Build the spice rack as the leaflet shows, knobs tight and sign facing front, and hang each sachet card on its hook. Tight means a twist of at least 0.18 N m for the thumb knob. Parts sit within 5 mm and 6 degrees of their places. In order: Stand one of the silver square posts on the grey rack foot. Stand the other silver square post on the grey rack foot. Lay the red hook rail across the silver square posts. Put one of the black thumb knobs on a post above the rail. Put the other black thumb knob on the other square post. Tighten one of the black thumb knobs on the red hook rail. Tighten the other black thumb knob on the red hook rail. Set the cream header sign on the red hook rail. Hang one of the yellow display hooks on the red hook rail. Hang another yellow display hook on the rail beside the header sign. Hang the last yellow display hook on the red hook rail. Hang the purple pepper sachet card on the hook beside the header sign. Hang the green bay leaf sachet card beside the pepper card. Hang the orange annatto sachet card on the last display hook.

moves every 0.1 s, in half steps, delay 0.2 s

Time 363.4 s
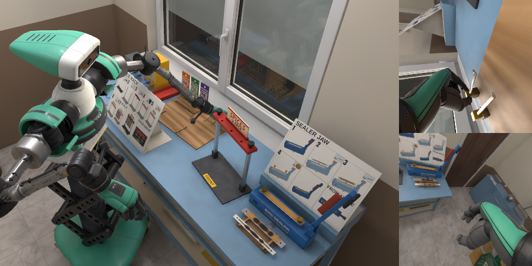C541 R454713405500600499598500479038t515521624i523573626m506573625r490540566l479539559e358709411 L548818635555568549433500574002t515466624i517441626m506457572r490460564l479461557e442732644

L500456500m500500497l501499498e499462512
L500454500m500500497r500500497l501499498e497462512
L498458502m500500497l500500498
L498474500m500500497r500499497l500500498
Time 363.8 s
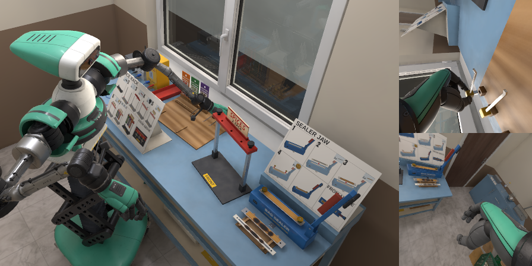C541 R454713404500600499598500479038t515521624i523573626m506573625r490540566l479539559e358709411 L548811635555567550433500574002t515466624i516441626m506456569r490460561l479460555e442725646

hold
Lm500500497r500499497l500499498
hold
hold
Lm500499498r500499499l500499499
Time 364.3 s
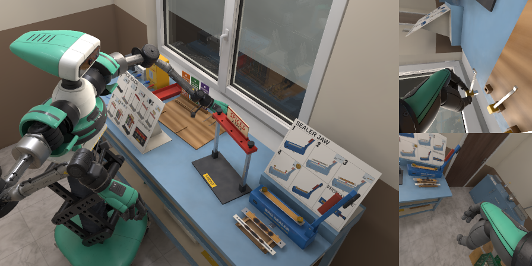C541 R454713405500600499598500479038t515521624i523573626m506573625r490540566l479539559e358709411 L548808635555568550433500574002t515466624i516441626m507456564r490459557l478459551e441723647

hold
L502498500
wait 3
L496486490
L493470480500502500500
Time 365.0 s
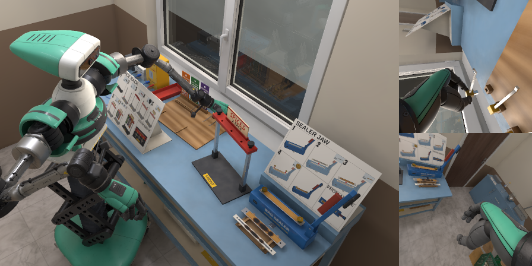C541 R454713405500600499598500479038t515521624i523573626m506573625r490540566l479539559e358709411 L548807635555567550433500574003t515466624i516441626m507455563r490458556l478458551e441723647

L488446463500504500500
L484426449500504500500
L479406433500506500500e471464523
L477396427500506502500e467474524
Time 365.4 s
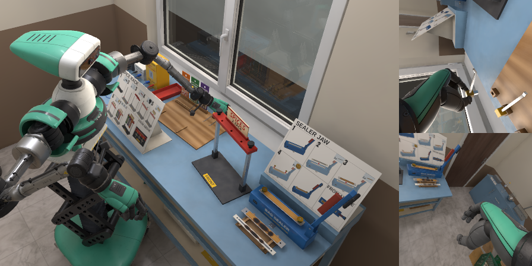C541 R454713405500600499598500479038t515521624i523573626m506573625r490540566l479539559e358709411 L546798628556567548434501575003t515466624i516441626m507455563r490458556l478458551e439717649

L476390423500506502500e473478519
L476388421500508502500e481476513
L476390419500508502500
L478388421500508502500
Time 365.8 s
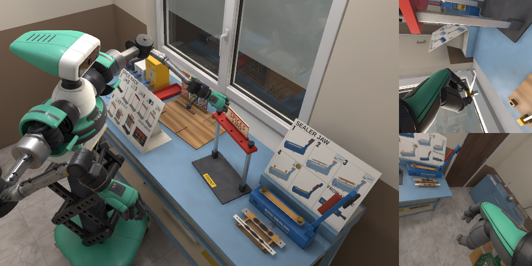C541 R454713405500600499598500479038t515521624i523573626m506573625r490540566l479539559e358709411 L542776612558567546438501578003t515466624i516441626m507455563r490458556l478458551e434712653

L478388421500506500500
L476388421500506500500
L476388421498506500500
L476388421498508502500t502476490r499499499
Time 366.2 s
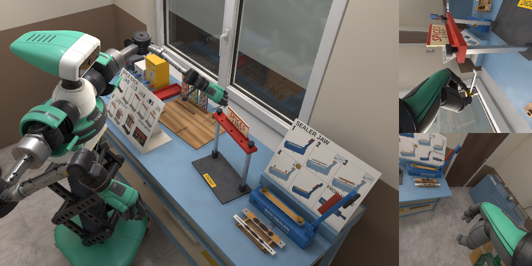C541 R454713405500600499598500479038t515521624i523573626m506573625r490540566l479539559e358709411 L537753596560567543441501581003t515466624i516441626m507455563r490458556l478458551e434707653

L474392419500508502500e523454477
L470398417500506500500e527450471
L462414414500506500500
L456434408500506500500
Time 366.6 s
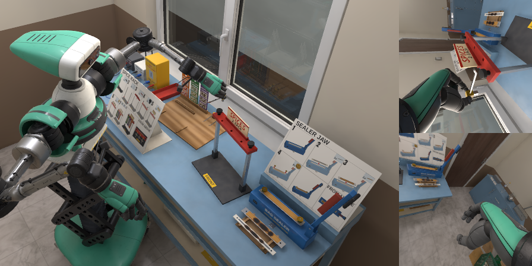C541 R454713405500600499598500479038t515521624i523573626m506573625r490540566l479539559e358709411 L532731580562568539446501584003t515466624i516441626m507455563r490457556l478458551e438699648

L464462404500506500500
L481488401500506500500
L514514403500506500500e551474434
L544532406500506500500e556482421
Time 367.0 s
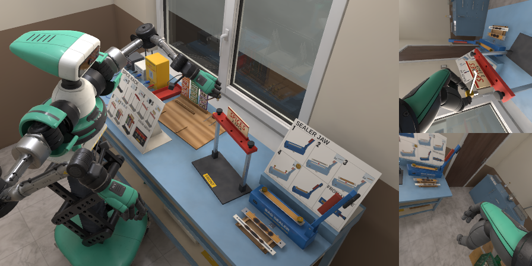C541 R454713405500600499598500479038t515521624i523573626m506573625r490540566l479539559e358709411 L525722561564568537449501586003t514466624i516441626m507455563r490457556l478458551e446692640

L568544407498508500500e558496415
L580552408498508500500e558508407
L580554412498508500500e552518408
L574554420e546524406
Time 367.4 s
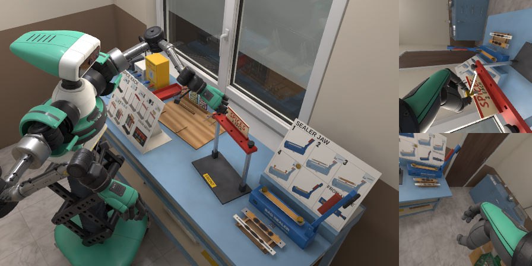C541 R454713404500600499598500479038t515521624i523573626m506573625r490540566l479539559e358709411 L537730541565568534453501588003t514466624i516441626m507455563r490457556l478458551e457690622

L561550435498506498500e533526424
L544546454
L525534477
L512520493
